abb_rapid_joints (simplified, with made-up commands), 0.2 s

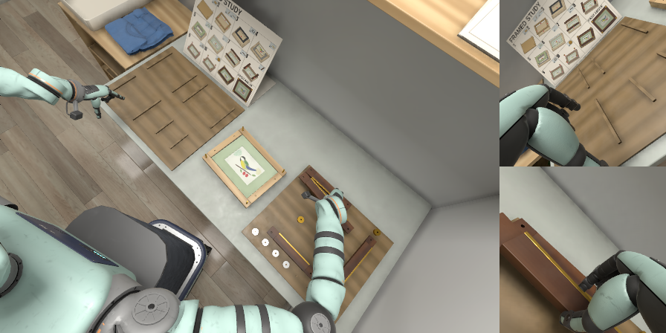R joints 51 79 -62 79 73 -48 63, 560 -514 65, 0 0 -100, 93 -38 0, 16, tips 13 19 105, 12 58 106, 5 37 57. L joints 80 94 -86 130 69 -54 77, 449 287 160, 0 0 -100, -98 18 0, 60, tips 13 10 103, 13 -89 104, 5 -36 62. Torso joints 250. Base. Camera 235 -299 871, 35 10 -93, 48 -87 8
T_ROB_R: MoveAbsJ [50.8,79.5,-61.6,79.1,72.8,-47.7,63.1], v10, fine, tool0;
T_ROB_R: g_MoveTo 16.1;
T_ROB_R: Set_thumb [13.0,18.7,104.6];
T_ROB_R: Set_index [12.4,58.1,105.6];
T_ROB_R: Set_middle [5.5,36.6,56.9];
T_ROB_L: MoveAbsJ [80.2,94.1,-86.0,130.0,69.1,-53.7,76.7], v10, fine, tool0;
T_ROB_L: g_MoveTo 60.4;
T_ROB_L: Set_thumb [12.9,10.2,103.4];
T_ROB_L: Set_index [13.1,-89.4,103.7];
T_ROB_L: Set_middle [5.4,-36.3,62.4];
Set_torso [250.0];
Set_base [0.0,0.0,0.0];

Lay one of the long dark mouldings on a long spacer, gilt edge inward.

T_ROB_R: MoveAbsJ [52.0,81.1,-61.0,80.4,75.4,-49.8,62.3], v100, fine, tool0;
T_ROB_R: g_MoveTo 1.4;
T_ROB_R: Set_thumb [14.0,32.3,101.7];
T_ROB_R: Set_index [14.1,45.1,102.5];
T_ROB_R: Set_middle [5.4,36.6,55.5];
T_ROB_L: MoveAbsJ [80.2,94.1,-86.0,129.9,69.1,-53.7,76.7], v10, fine, tool0;
T_ROB_L: g_MoveTo 60.5;
T_ROB_L: Set_thumb [13.6,10.0,103.6];
T_ROB_L: Set_index [13.1,-89.3,103.5];
T_ROB_L: Set_middle [5.4,-36.3,62.9];
